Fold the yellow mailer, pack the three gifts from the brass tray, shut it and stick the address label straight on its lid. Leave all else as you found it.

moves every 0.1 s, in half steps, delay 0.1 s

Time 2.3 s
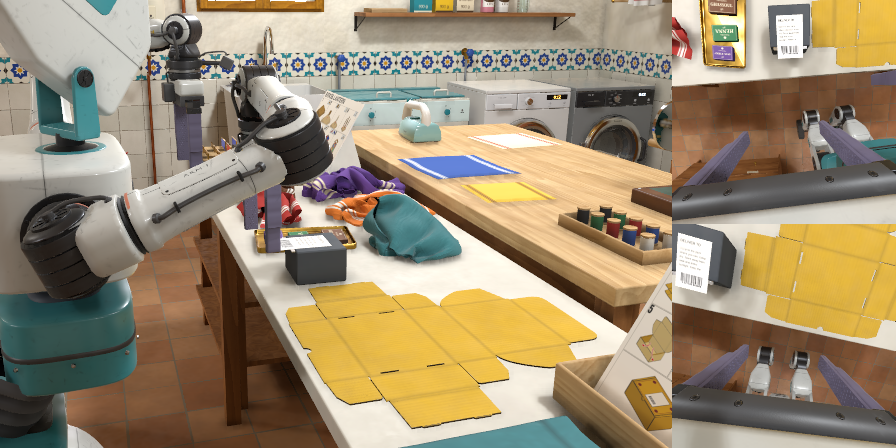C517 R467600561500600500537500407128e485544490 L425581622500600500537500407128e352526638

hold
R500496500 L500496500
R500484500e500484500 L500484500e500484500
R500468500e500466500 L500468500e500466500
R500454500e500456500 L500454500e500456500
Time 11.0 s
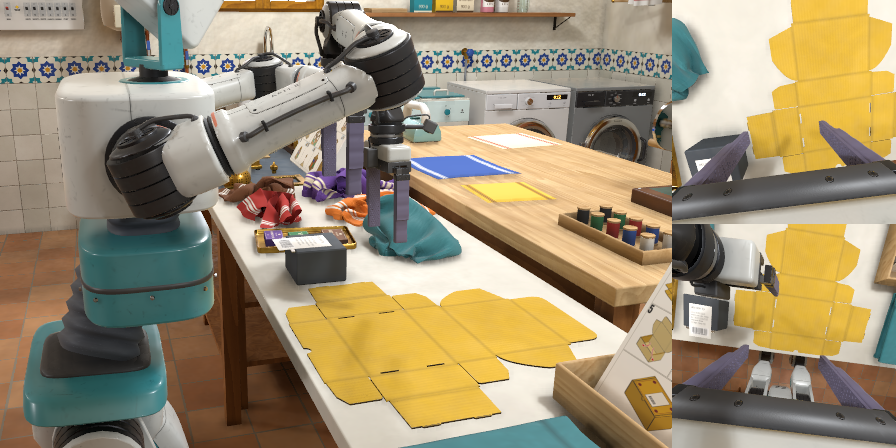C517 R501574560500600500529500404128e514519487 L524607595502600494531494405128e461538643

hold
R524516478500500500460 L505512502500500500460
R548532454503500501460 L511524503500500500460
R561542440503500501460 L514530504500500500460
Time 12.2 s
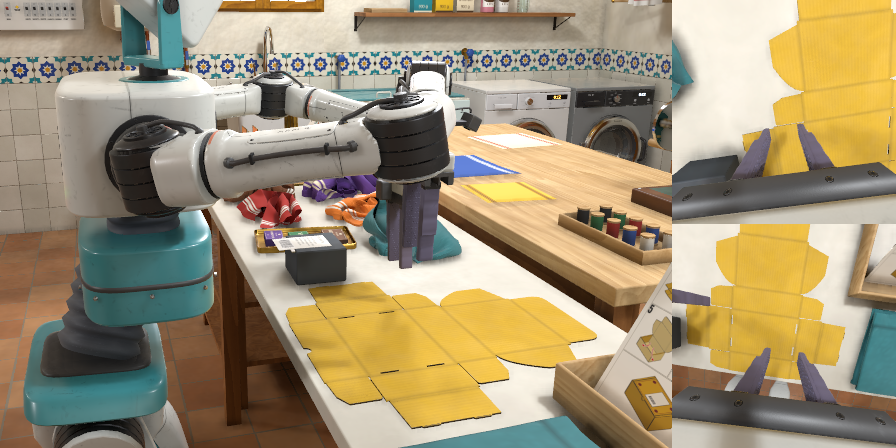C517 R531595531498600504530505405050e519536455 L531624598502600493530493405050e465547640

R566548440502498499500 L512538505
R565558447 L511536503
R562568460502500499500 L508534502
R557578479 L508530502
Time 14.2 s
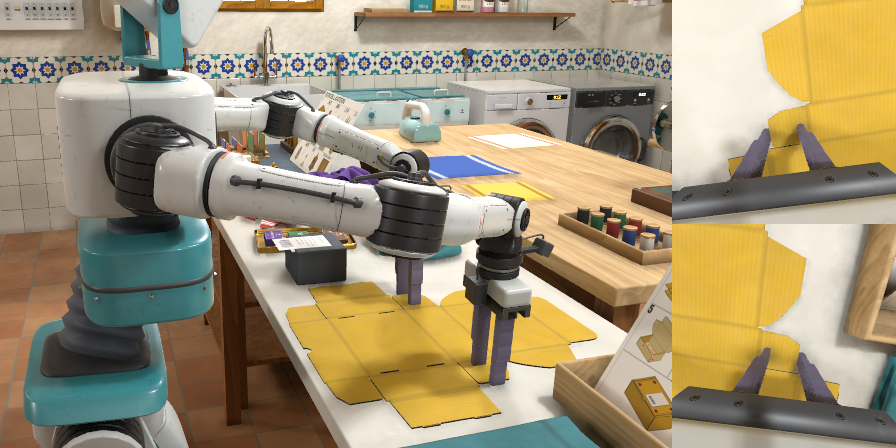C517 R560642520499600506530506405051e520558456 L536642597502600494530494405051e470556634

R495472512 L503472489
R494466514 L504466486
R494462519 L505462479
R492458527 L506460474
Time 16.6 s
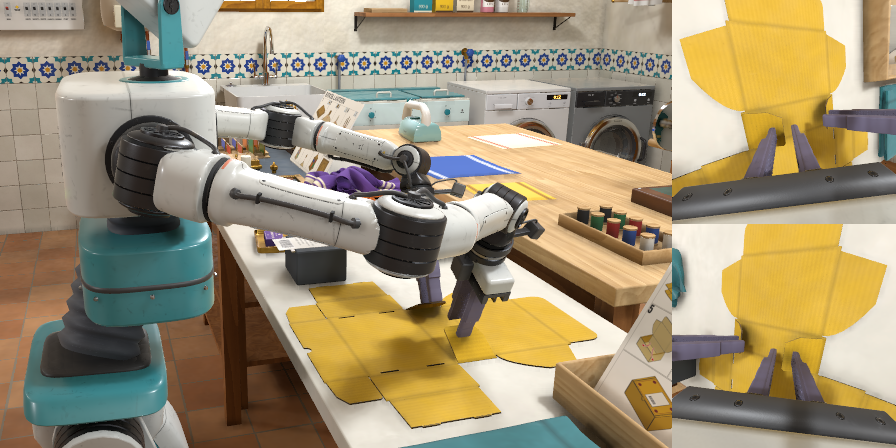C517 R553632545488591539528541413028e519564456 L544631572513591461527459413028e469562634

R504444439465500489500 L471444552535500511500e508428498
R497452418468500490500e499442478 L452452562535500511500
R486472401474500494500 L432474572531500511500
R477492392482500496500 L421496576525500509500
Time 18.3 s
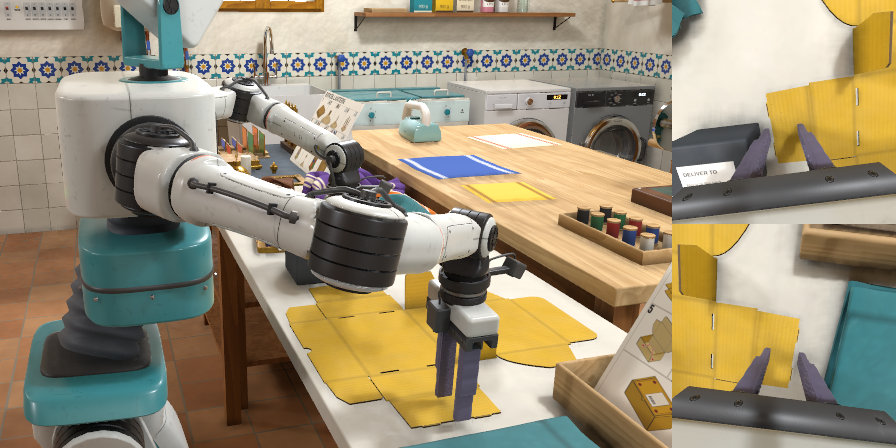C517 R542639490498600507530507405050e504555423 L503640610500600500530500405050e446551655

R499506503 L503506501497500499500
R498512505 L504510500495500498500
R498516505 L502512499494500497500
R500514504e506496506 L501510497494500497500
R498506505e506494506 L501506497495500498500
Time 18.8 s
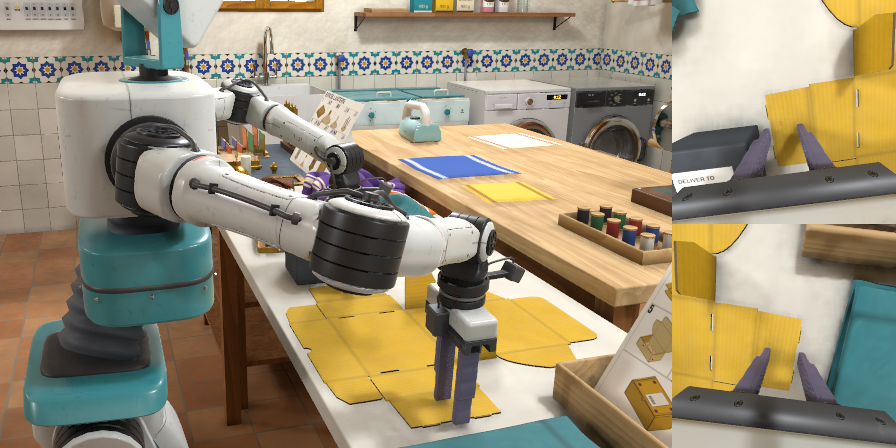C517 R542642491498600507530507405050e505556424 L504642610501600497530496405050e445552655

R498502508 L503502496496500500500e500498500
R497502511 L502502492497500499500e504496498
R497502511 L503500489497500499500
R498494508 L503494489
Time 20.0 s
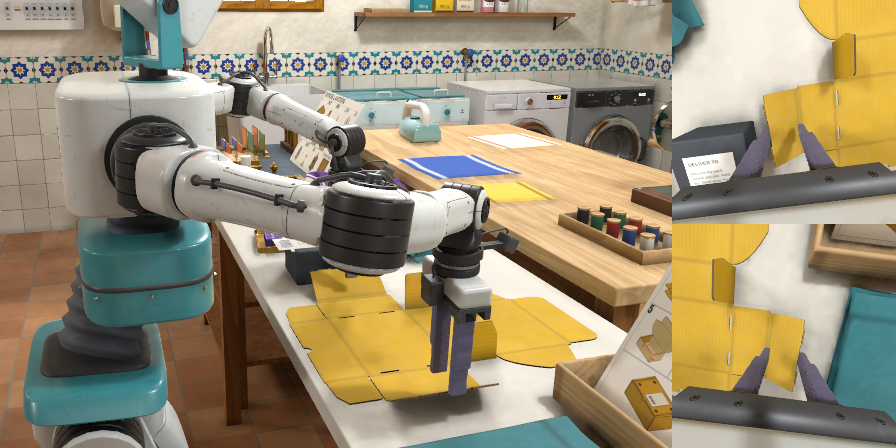C517 R540631495499600505530505405052e507551426 L505631606502600495530495405052e447548655

R483474557520498508500 L517476443481502494500
R483486557527500508500 L517486443473502492500
R483496557530500509500 L517496443470500491500
R484508554532500510500 L516508446468500490500e485520510
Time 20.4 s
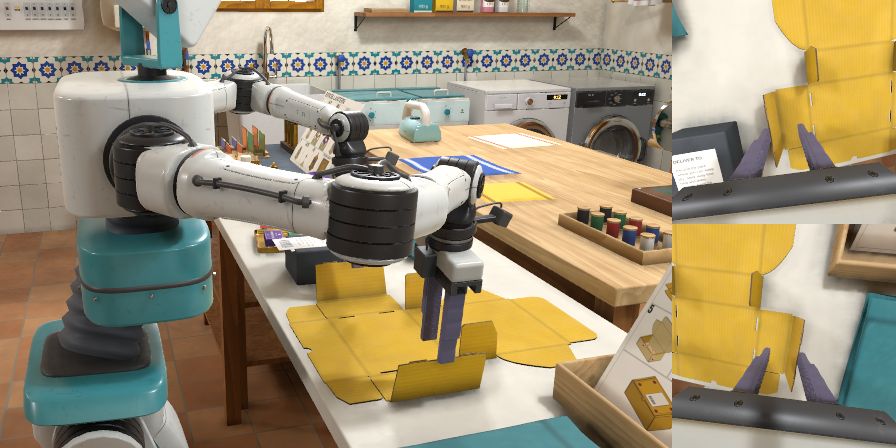C517 R537623505496599515529516406051e508550428 L508623596505599485529484406051e448547654

R484520551533500512500 L516520449466500491500
R488532541533500512500 L512532459466500491500
R489542531530500509500 L510542468468500492500
R494536526523500506500 L508536473477500492500
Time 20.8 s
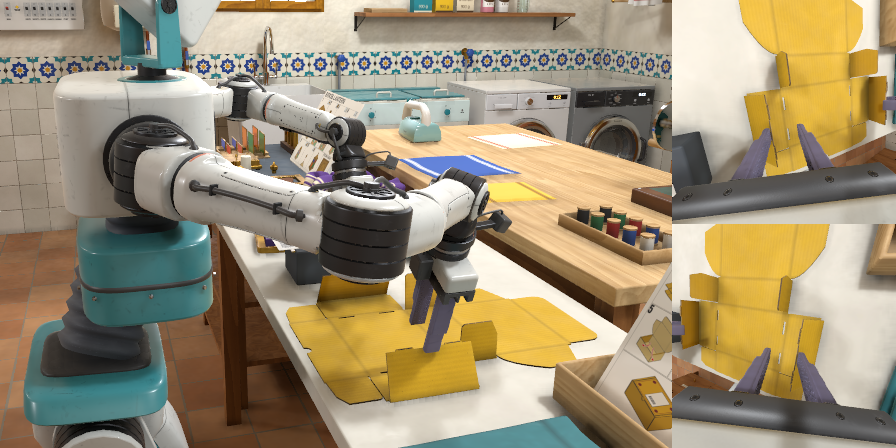C517 R533625516488592537527538412050e506555425 L512625585511592463528461412050e445552655

R495528521515500503500 L506528481487500493500
R497526515 L504526486494500497500
R498520508 L502520492498500501500
R502490492489500497500 L498492508511500503500
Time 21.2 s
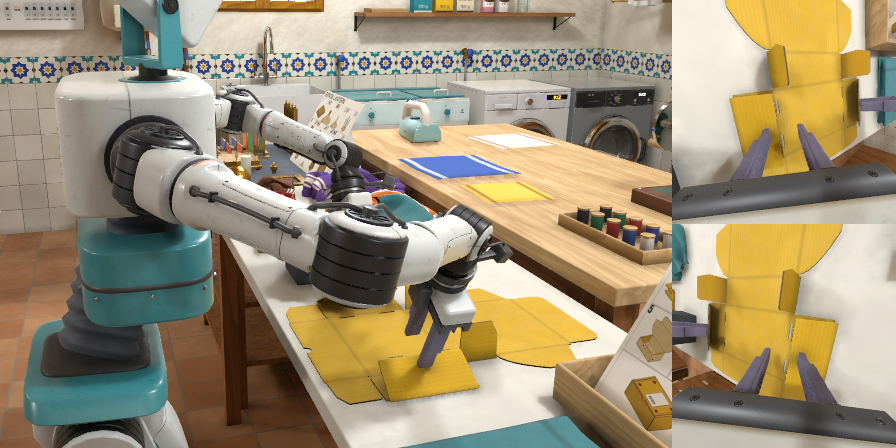C517 R532632520485587547526550417050e505560425 L513631581515587453526450417050e443558656

R508462473478500493500 L494462526522500507500
R512452467473500492500 L490452532527500508500
R511458465473500492460e514458513 L487456534530498509504
R512468462481500494460e502470499 L478456530528494510500e512452493
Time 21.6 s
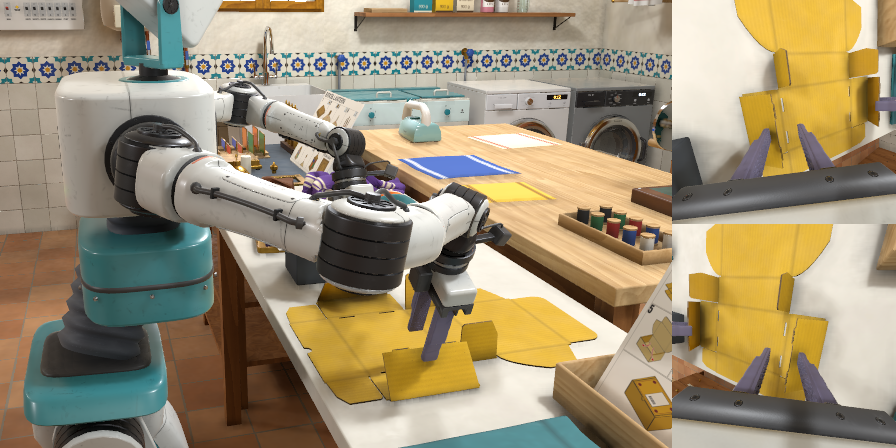C517 R533627516489593536528537412050e507556426 L512626585512593464528462412050e446552655

R511476458493500499460e489484483 L468458521523486508500
R512482459501500502500 L470476500513476507500
R512486476505500502460 L479498482506468506500
R505496509510500502500 L486506474503464505500
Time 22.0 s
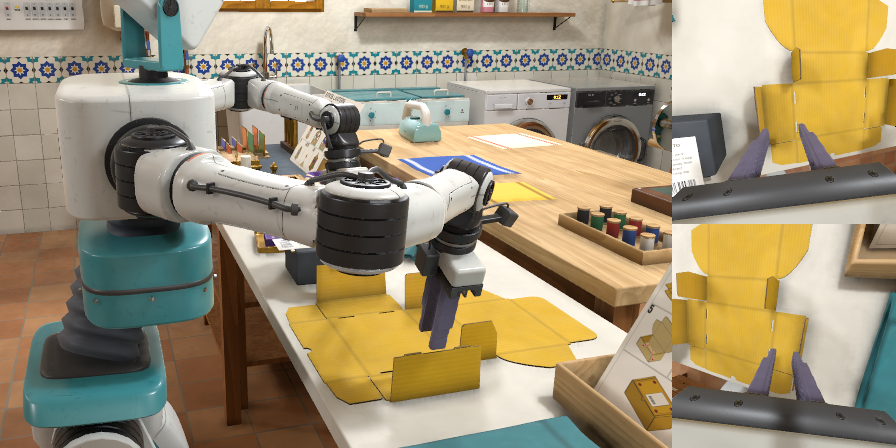C517 R536621508491595529528530409019e505551423 L506619589509598481539479411054e447545654

R496506543514500504500 L487506471502464504500
R491510559514500504500 L487506471502464504500
R490512562514500504500 L487508471502464504500e522492486
R491512559514500504500 L484508470502464504500e522494486
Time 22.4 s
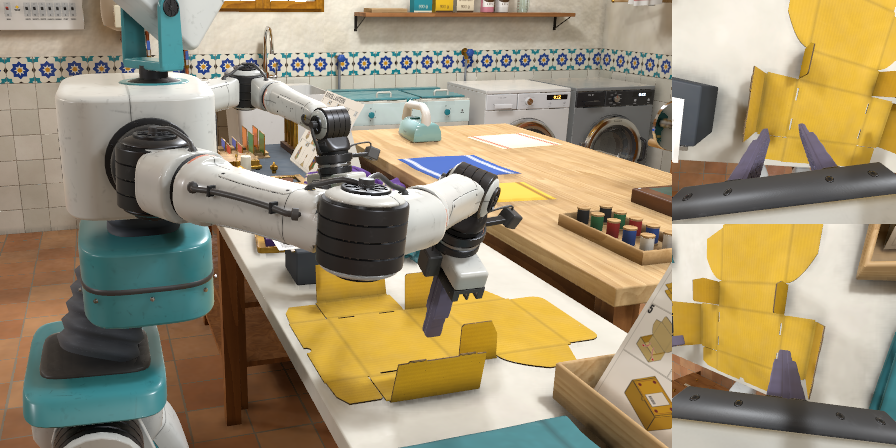C517 R536621514489592537528538412000e506553425 L503620583510598485563482424054e451544652

R491510559514500504500 L484508470500464504500e523496483
R490512558514500504500 L486510469500464504500e525496480
R492512557515500503500 L487508471501464502500
R492516557513500502500 L485506472501464502500
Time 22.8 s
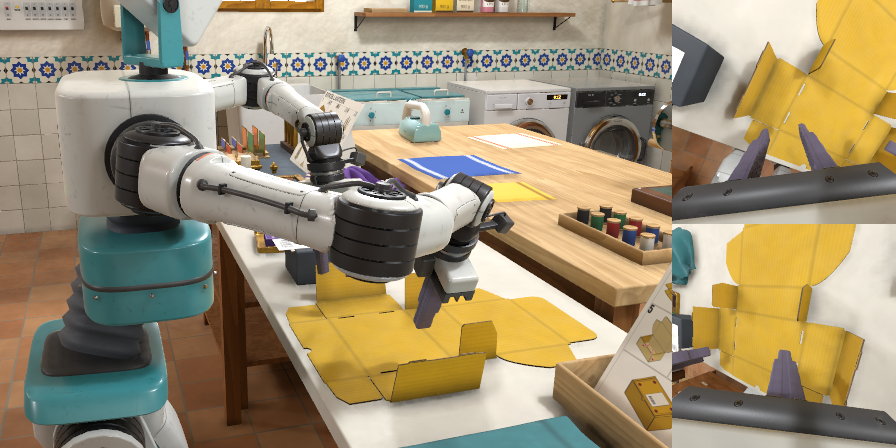C517 R534624527485588545526548416000e510556430 L500622576511599489581485444054e456542648

R492518557511500503500 L485506472502464504500
R492526552508500502500 L487508471502464504500
R492532545 L486508469502464504500
R491536539503500501500 L484508470502464504500
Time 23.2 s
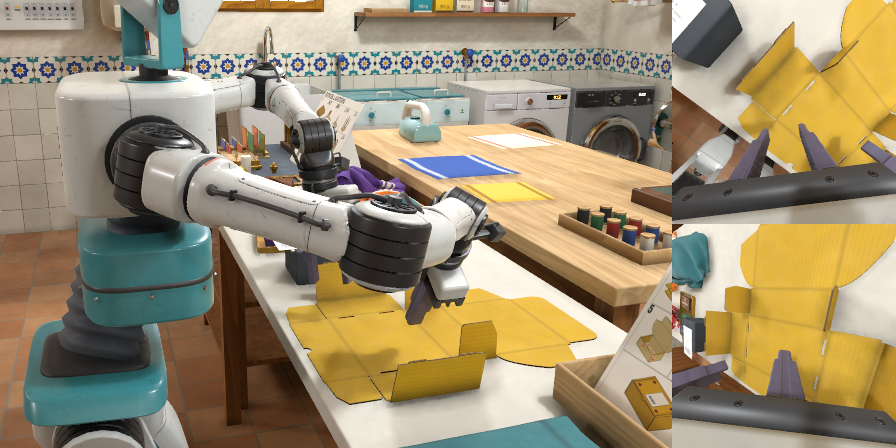C517 R532628539483584552525555420000e512561436 L497623570511599494594487468054e462542643

R494536535 L484508470501464502500
R496536527 L486508469501464502500
R498534517 L486508469500464504500
R499532507 L486510469500464504500
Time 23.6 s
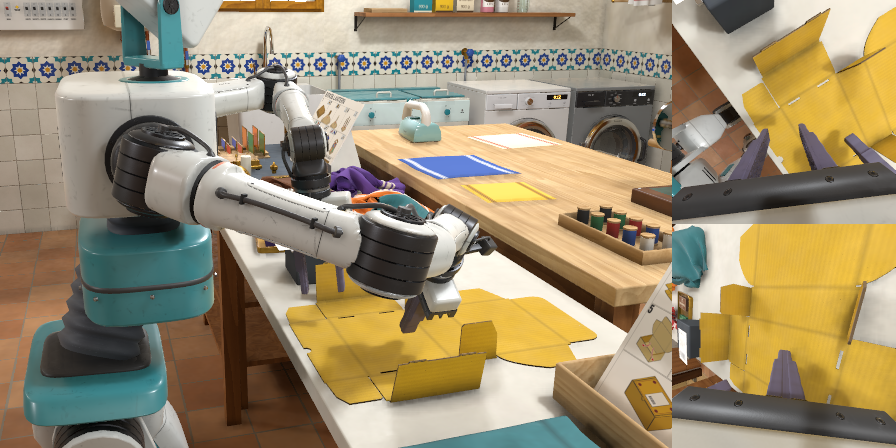C517 R530636547482583553525556421000e515565443 L494625563511599498599489494054e469543636

R499528503 L484514466502464504500
R498524501 L485524458501466502500
R500518500 L486534453501468502500
R500520500 L492548455501480502500
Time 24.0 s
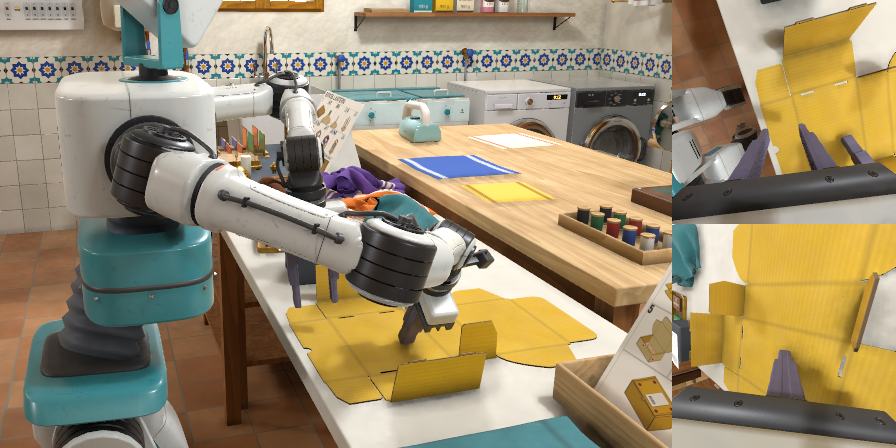C517 R530641548483583554525556421000e514568444 L490628555508600501597492521054e475546627

L498560462e521534455
L500556479e511528474
L501542493
L502522499
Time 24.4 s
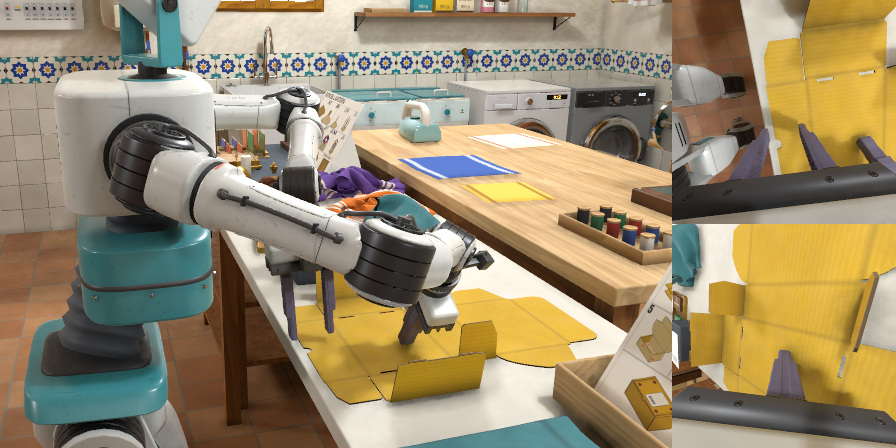C517 R530641548483582554525557421000e514568444 L489638547507600503595493530054e480553618

L503506501
hold
hold
R500524500 L515504503
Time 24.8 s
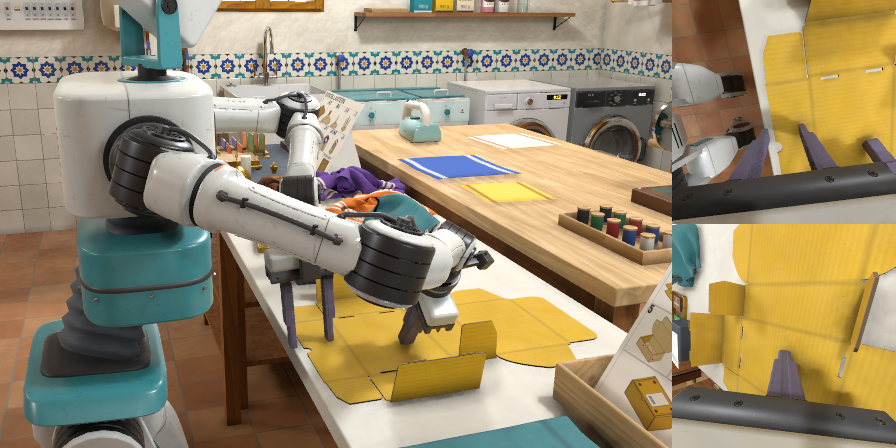C517 R530641548483582554525557421000e514568444 L489642547507600502595493529054e480554618

R499528498 L527502508500498500500
R496528497 L534502509
R492528498 L524502507
L524498507
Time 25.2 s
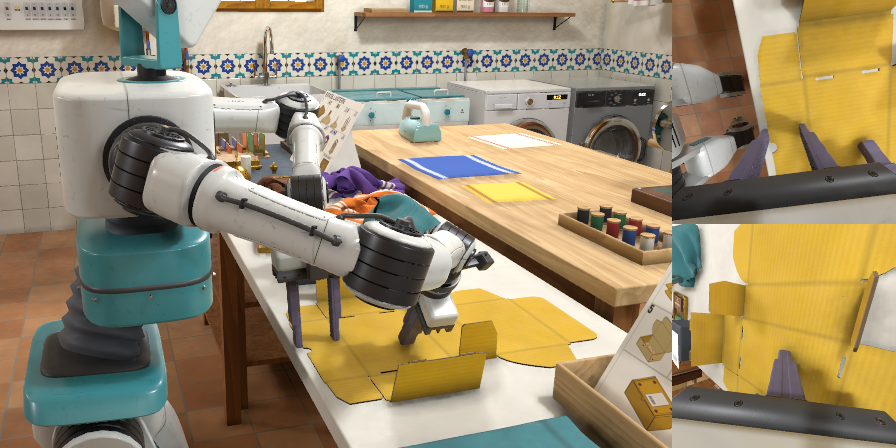C517 R530641548483582555525557422000e514568444 L491642548505600502595494530056e480554618

R492528498496500502500 L523490506
R489530497 L521482505
L520476503
L522470504
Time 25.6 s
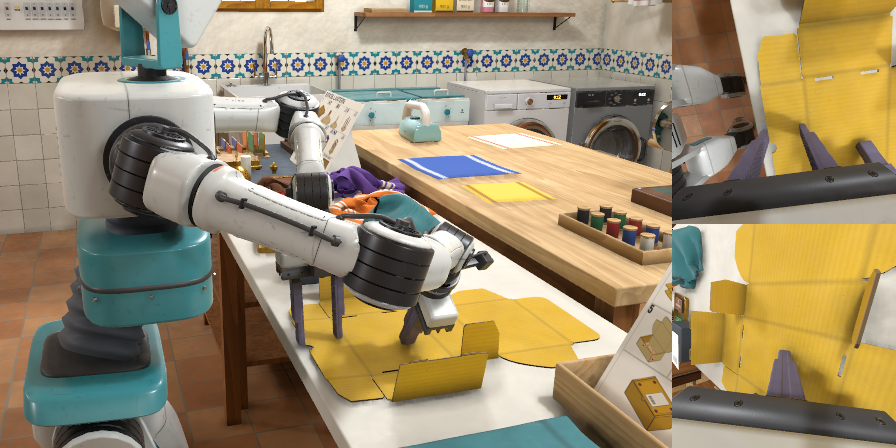C517 R530641548485582555525557422000e514568443 L492641548504600502595495530056e480554619

L525466505
L531464506
L536464508
L533474507
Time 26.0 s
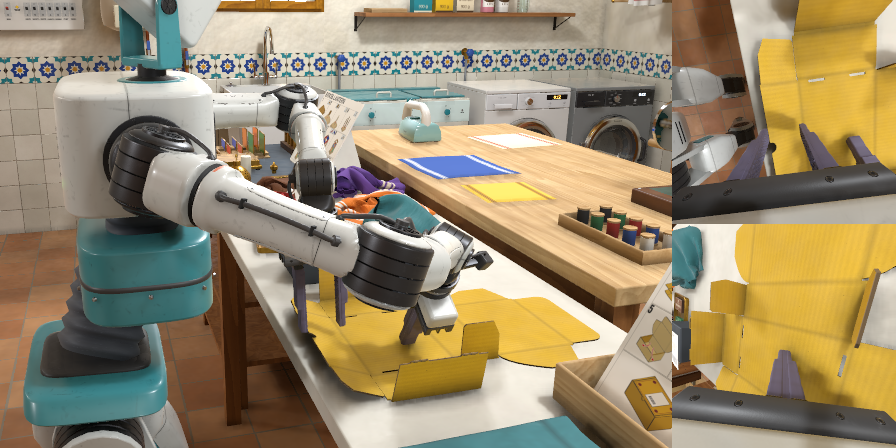C517 R530641548485582555525557422000e514568443 L494635549504600502595495529057e479550619

L525486505500498491500
R489526497 L496500497503498480500
R492522498 L471514488508498468500
R495520498 L468538490510500468500
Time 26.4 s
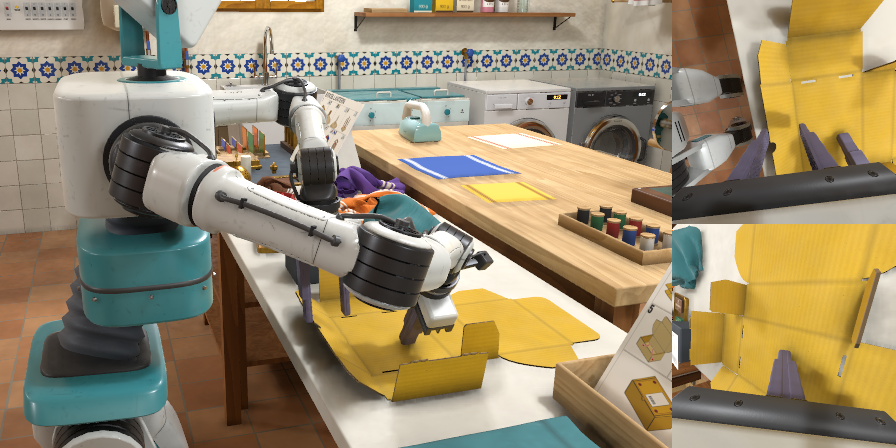C517 R530641548485582555525557422000e514568443 L495631549510599503595490529054e479548620

R495518498 L478550493509500470500
L492536498504500482500
R495518498
L503502501500500500500
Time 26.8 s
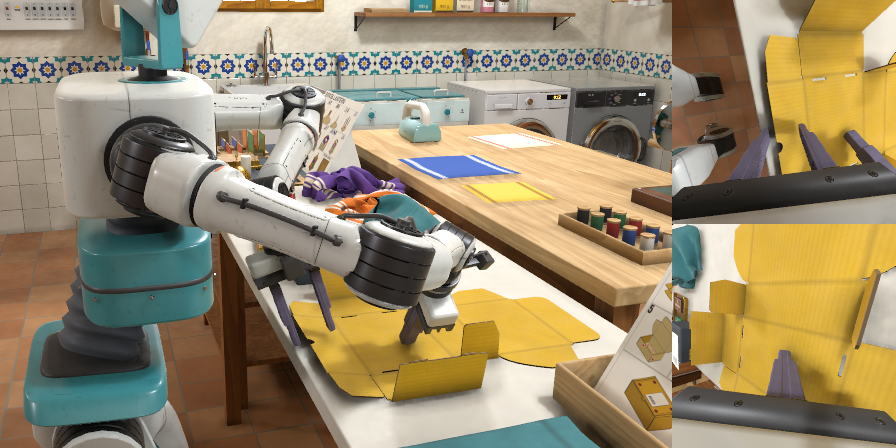C517 R530641548484582555525557422000e514568444 L490639547529595509591469528054e483551611

hold
L503500501
R495522498 L510500506
R495526498 L519500510500502500500
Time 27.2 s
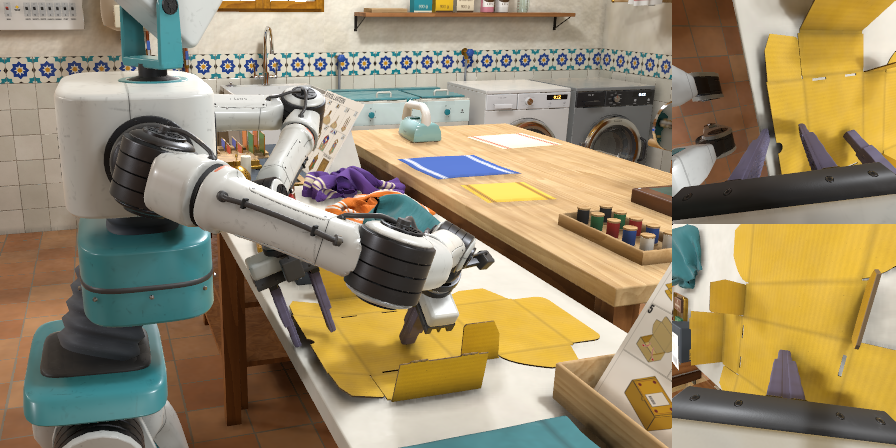C517 R530641548484582555525557422000e514568444 L490639547530595509591469528054e483551611

L521490509
L517476507
L521466505
L527462508e495468512
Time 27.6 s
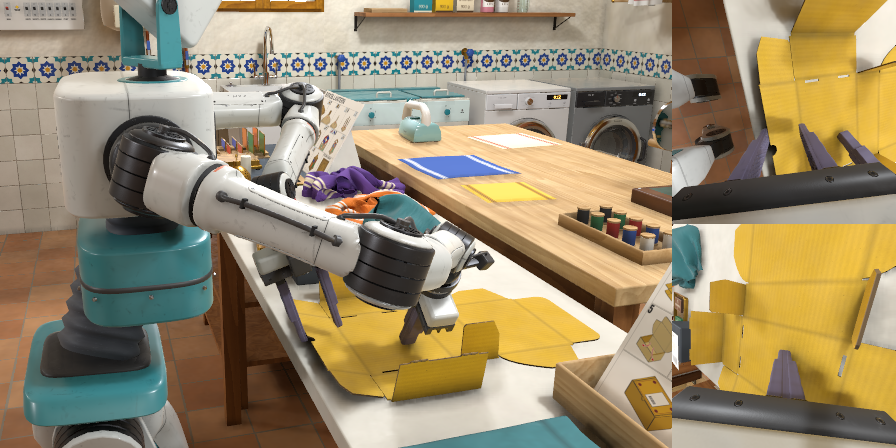C517 R530641548484582555525557422000e514568444 L493637549529595509591469527055e482549614

L534460509e494466510
L541462512
L550466514498500501500
L557472517497500504500
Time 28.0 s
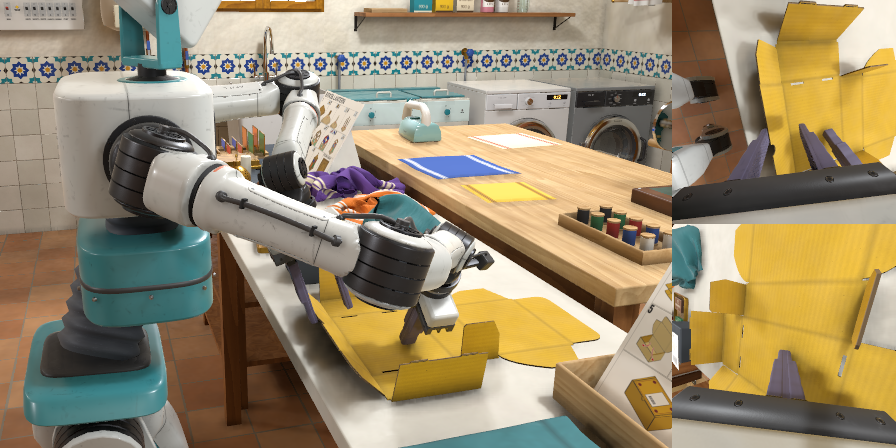C517 R530641548484582555525557422000e514568444 L498629550529595509591470527055e480543616

L559482516500498500500
L557492517502498492500
L559502516505500484500
L560512518506500481500
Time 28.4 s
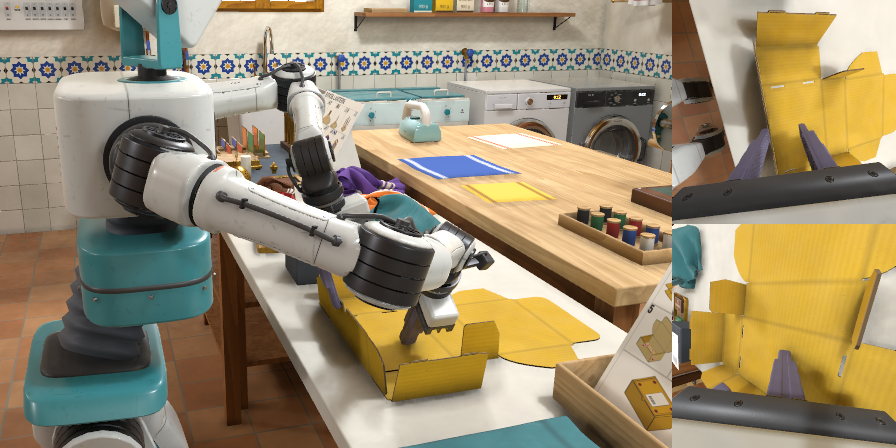C517 R531641548484582555525557422000e514568444 L508624553527596509592472528055e479540619

L551520516505500484500
L546526514504500486500
L538532512
L532534510500500500500
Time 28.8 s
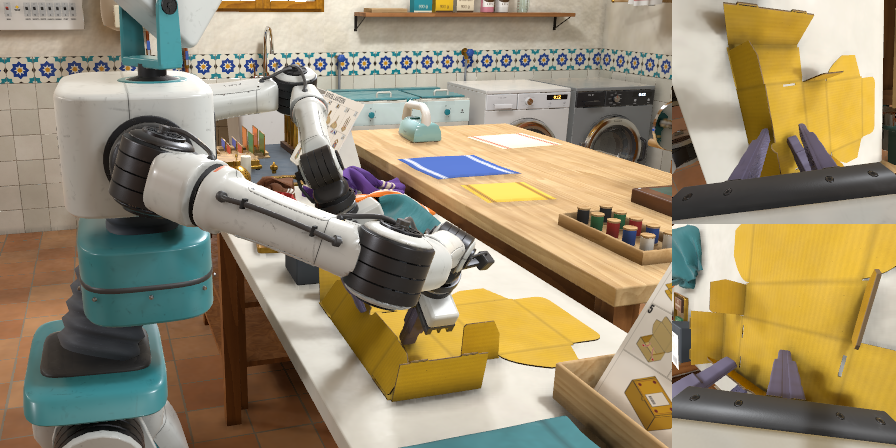C517 R531641548484582555525557422000e514568444 L519627557539591512588460526054e479542619

L528538510497500511500
L528544510495498516500
R495526498 L526548511495498516500
L524546510496498514500
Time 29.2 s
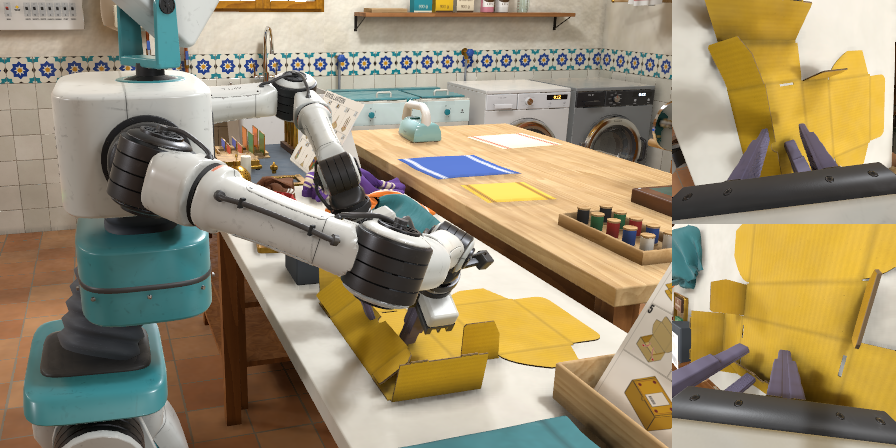C517 R530641548484582555525557422000e514568444 L523631558531595509591468527055e479545619

L521542509
hold
hold
hold
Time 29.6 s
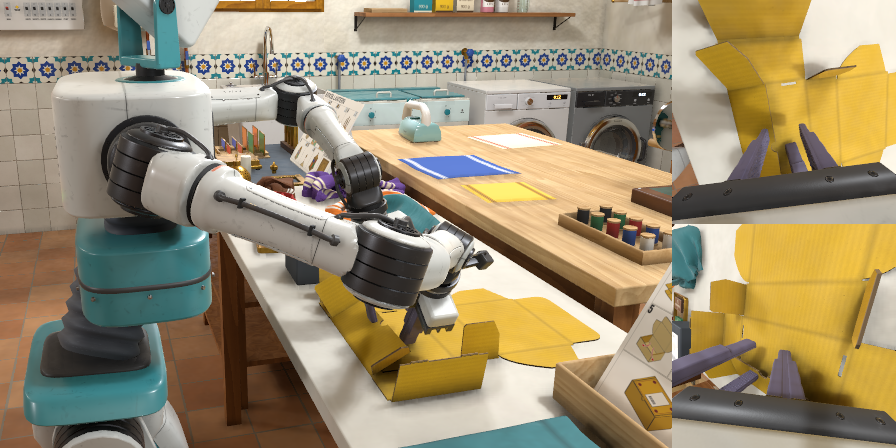C517 R530641548484582555525557422000e514569444 L524634558522597507593477528055e480547619

L512518505502500495500
hold
hold
hold
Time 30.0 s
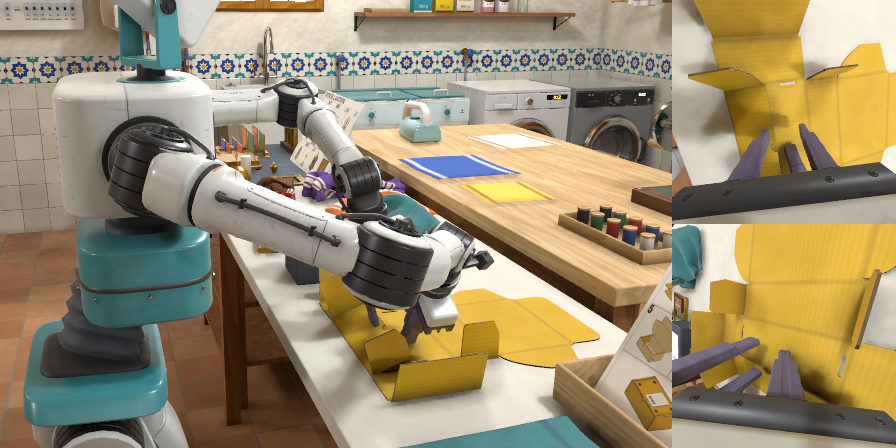C517 R531641548484582555525557422000e514569444 L525635558523597507593476528055e480548619

L510524506
L513528507
L511528508
L510524506
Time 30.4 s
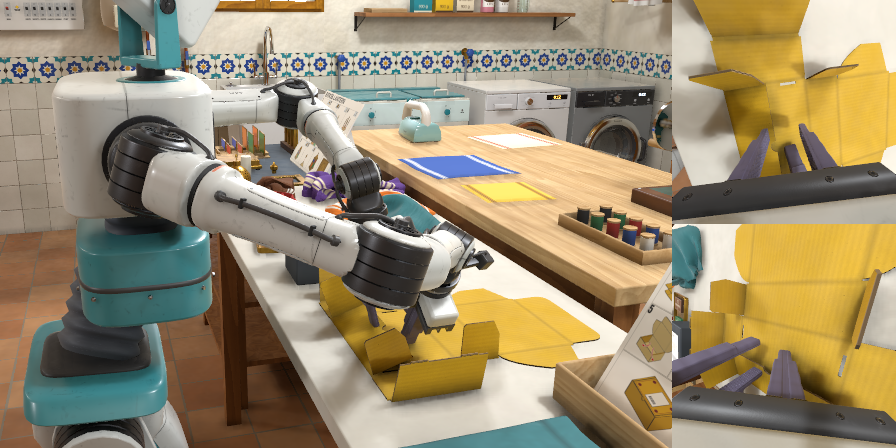C517 R530641548484582555525557422000e514568444 L525635558524597507593476528055e480548619

L502500504504498486500
L491474500507498478500e497468504
L478458496505500484500
L466456491
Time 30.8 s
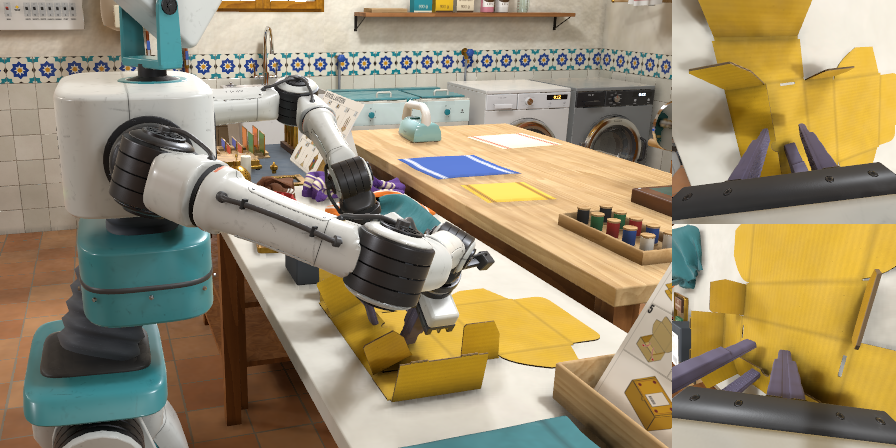C517 R531641548484582555525557422000e514569444 L524633558530595509591469528054e479545619

L458466489499500507500
L454480486496500518506
L449496484494500526500
L449508484491500530500
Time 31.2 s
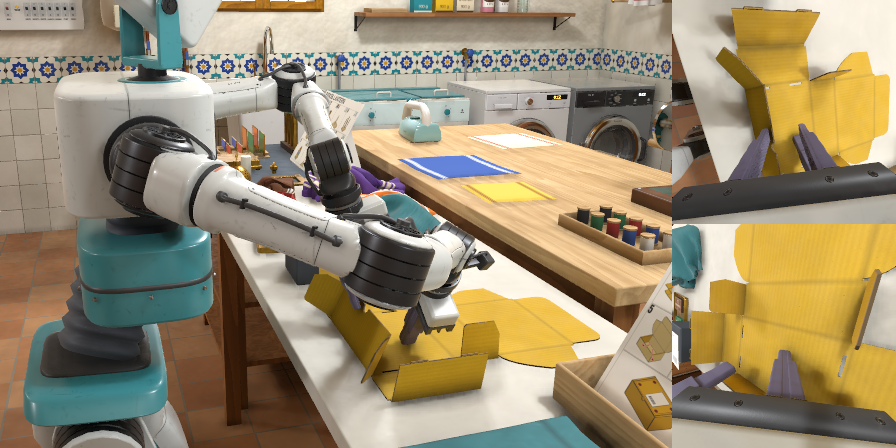C517 R531641548484582555525557422000e514568444 L515625555527596508592472527054e479541620

L468508490494500519500
hold
hold
hold
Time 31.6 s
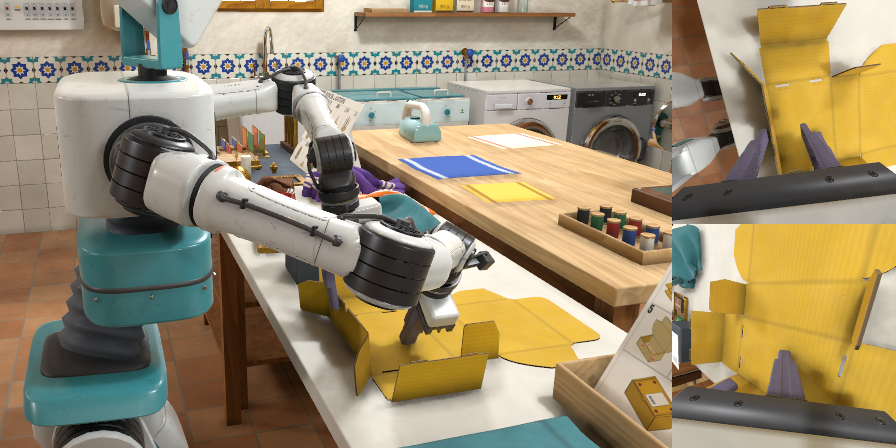C517 R531641548484582555525557422000e514568444 L508626553514599504595485528060e478542621

hold
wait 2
L503504501
L504506503
hold
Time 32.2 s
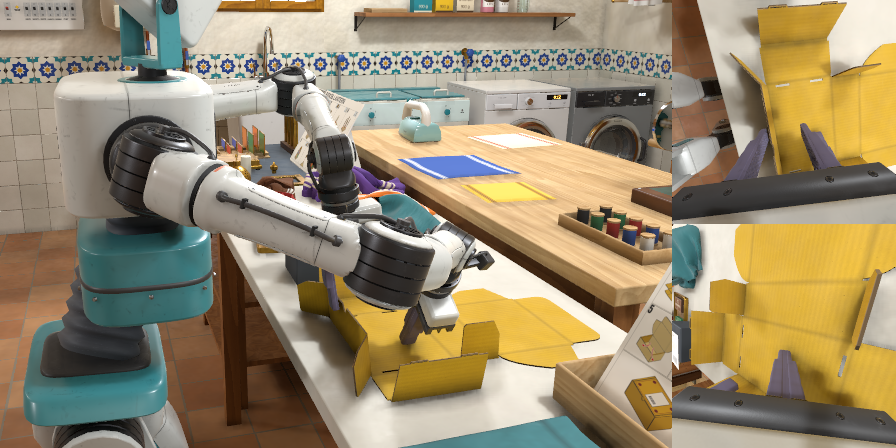C517 R531641548484582555525557422000e514568444 L508626553514599504595485528060e479542620

hold
hold
R497490486490500498500 L477510499492500515500
R498454471483500498500 L455518501482500526500
R502420465482502496500 L463530515474500516500
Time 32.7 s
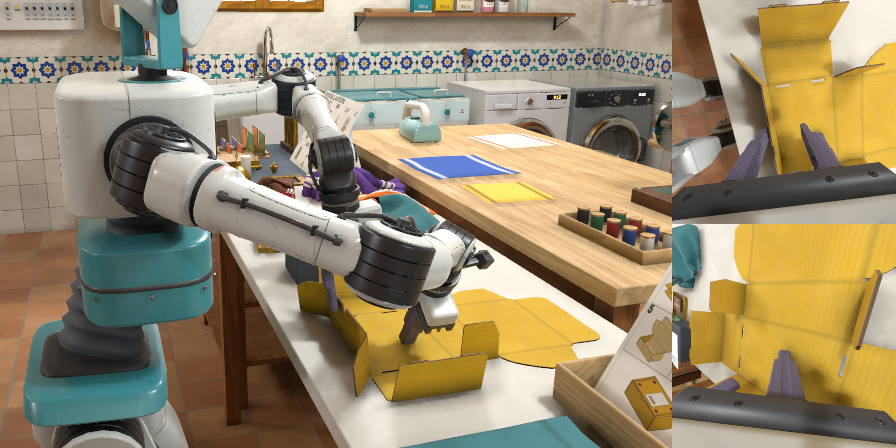C517 R530640547484583553525555420000e514567443 L506627553510600502595490529060e478544622

R498406458481502494500e504434486 L478540530470502500500
R485420442476500493500e499432480 L486550537470500491500
R469442428471500493500 L489552535470500491470
R444468428471500493500 L497542524470500491500
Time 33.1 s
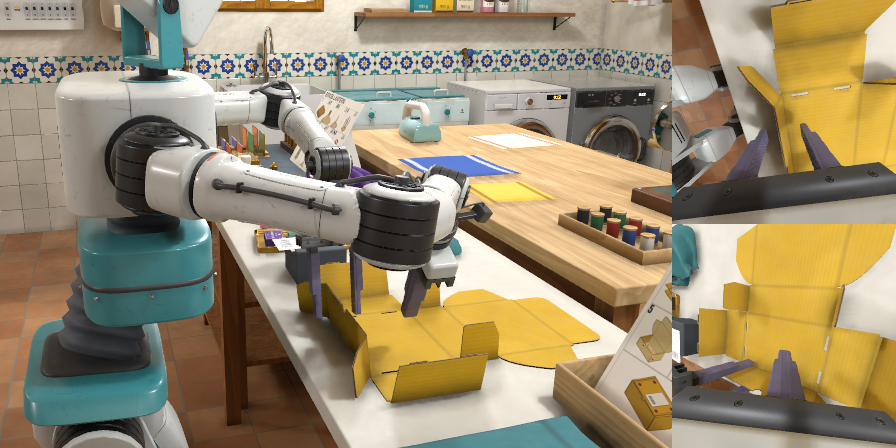C517 R529623538489591540527541413000e515554439 L500635558506598482596500529060e467552638

R420488436472500494500 L503528514473500492460
R408498442474500494500 L506516508485500497462
R408506447474498494500 L505508504496500500500
R423526453478498496500
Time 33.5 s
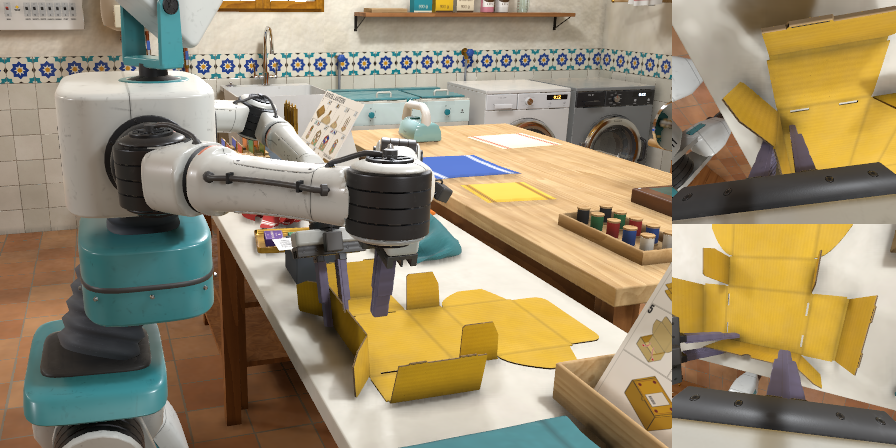C517 R516618525494597523528524407000e512547434 L500641562512593465596499529021e455559648

R441546466483500498500e508506514 L500508500501500502485
R466558482e508516514
R488554495
R499534498
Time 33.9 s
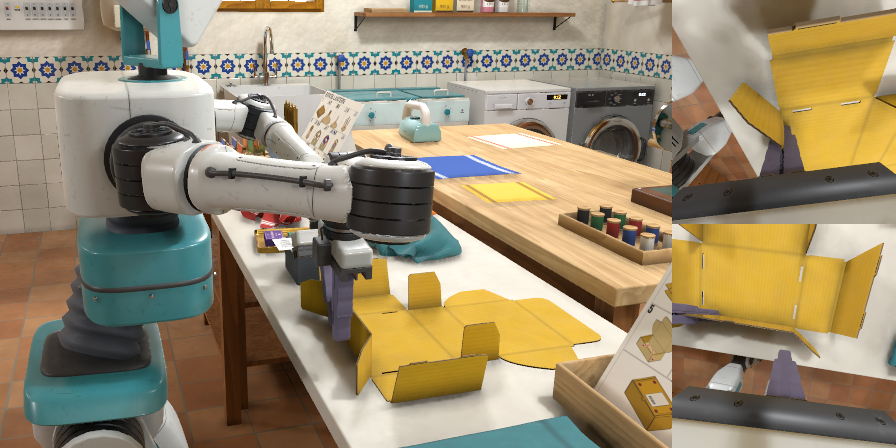C517 R501627516498600509529509405000e513548436 L500641562511592464596500528002e455559649

R504512495
R514502475
R527500454
R538500452
